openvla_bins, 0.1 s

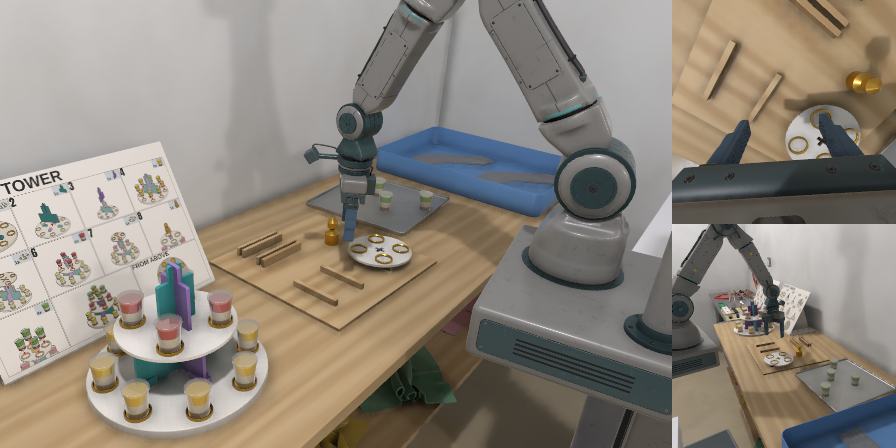R 25 2 1197, -9 90 44, -2 -44 90, 81. Camera 630, 6 -90 -43

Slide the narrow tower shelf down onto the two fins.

141 129 142 128 126 125 188
